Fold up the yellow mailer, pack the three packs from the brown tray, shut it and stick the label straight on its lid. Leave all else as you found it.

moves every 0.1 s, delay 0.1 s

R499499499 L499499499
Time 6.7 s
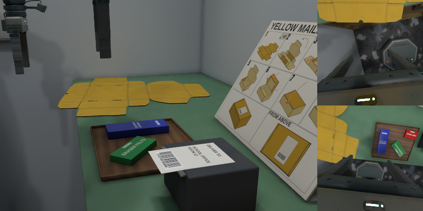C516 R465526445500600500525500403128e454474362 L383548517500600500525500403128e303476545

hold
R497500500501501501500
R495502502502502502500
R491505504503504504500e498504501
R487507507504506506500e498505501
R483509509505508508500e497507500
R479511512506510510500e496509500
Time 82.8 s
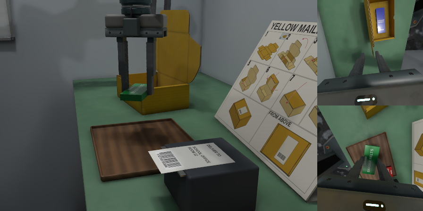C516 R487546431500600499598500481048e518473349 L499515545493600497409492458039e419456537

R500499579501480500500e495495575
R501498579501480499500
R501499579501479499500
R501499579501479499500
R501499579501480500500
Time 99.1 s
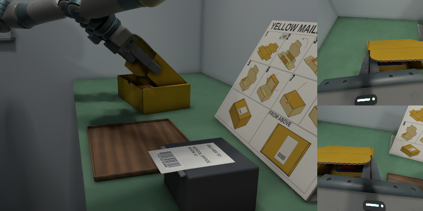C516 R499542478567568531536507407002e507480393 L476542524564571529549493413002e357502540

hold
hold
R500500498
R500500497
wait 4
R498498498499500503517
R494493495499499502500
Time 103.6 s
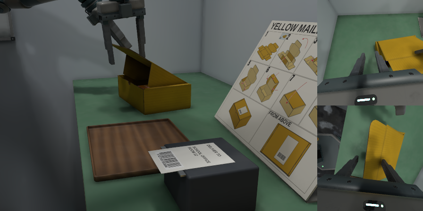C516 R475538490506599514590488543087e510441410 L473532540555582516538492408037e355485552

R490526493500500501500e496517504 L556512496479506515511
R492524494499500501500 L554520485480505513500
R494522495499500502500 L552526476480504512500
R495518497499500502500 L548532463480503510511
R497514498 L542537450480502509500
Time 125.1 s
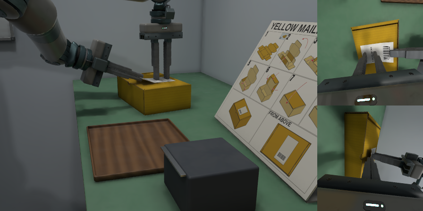C516 R485550494583538541534407517000e432488390 L501554502500600500410500456025e416472509

R499496499500500500510
R498495499500500499509
R496496498500500500504
R493497496
R491497494
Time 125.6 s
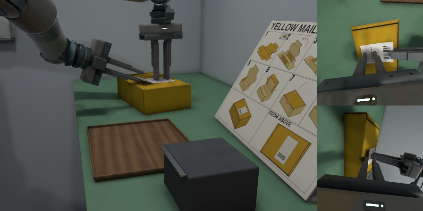C516 R485549494583538541534407517014e433487390 L501554502500600500410500456025e417472509

R488499493
R486499492
R482498491
R480494487500500500540
R483487476499500502540e512493479
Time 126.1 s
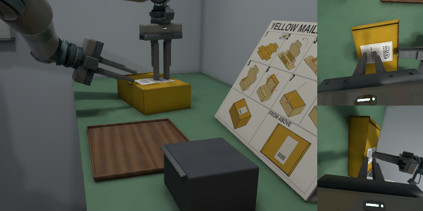C516 R479549491583538541534407517017e433488387 L501554502501600500410501456025e417472509

R489479463498500504538e521484466 L498502499
R494473452498500506500e527476456 L498496499
R495471447497500506500e526475452 L495489497
R495472449497500506500e522475454 L487486493e493497517
R494474456497500505500e517478461 L477486489
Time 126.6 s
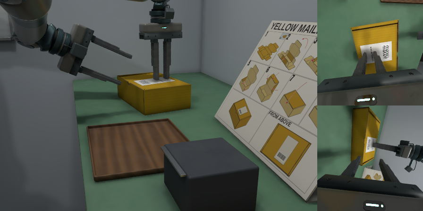C516 R475539472580546539541411520070e444480369 L500552501500600500410500456025e415472512

R495480467498500504500 L468493486
R497486478498501503500 L467501485
R499493488 L475508488
L487512493
R500499497500500500500 L495512497
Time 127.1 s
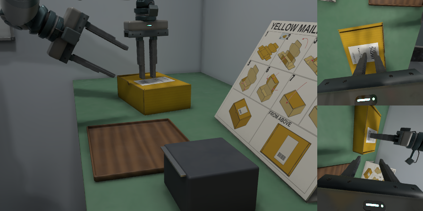C516 R473533463578550538545413522070e447475361 L490552497501600500410501456025e408475522

L498510498
hold
hold
hold
R500499500
hold
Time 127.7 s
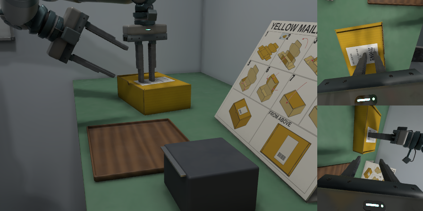C516 R473533463578550538545413522070e447475360 L489554497501600500410501456025e408477522

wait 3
R500500500
hold
hold
R500499499
hold
hold
L498496499
L497487500
L491474508
L483464517499500498500
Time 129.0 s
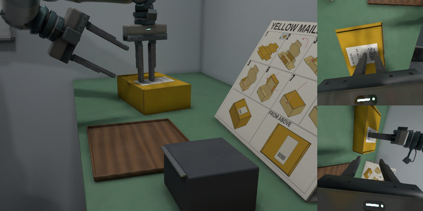C516 R474533463578550538545413522070e447475360 L489554497501600500410501456025e407477522

L473462529499500497500
L466465537498500496540
L463467541498500497540
L464468541498500497536
L467470538499500497500
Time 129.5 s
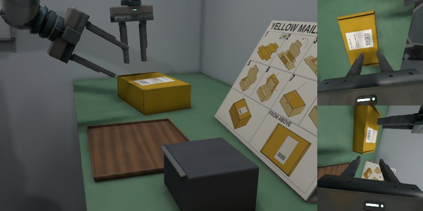C516 R473533463578550538545413522070e447475360 L478539509505600499410504456064e395472540

L470474532499500497500e466484533
L477480524499500498500e475488523
L485486516
L492493507
L497497502500500500500
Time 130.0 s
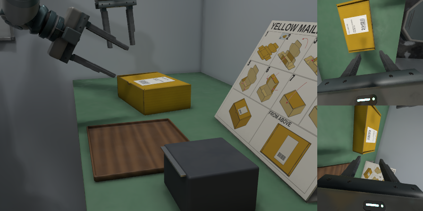C516 R473533463578550538545413522070e447475360 L467529523510599497410507456069e380467554

hold
hold
hold
hold
hold
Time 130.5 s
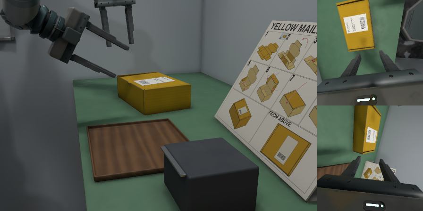C516 R474533463578550538545413522070e447475360 L466528523510599497410507456069e380466554

hold
hold
hold
hold
hold
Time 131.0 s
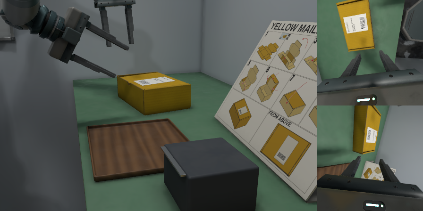C516 R474533463578550538545413522070e447475360 L466528523509600497410507456069e380466554

done
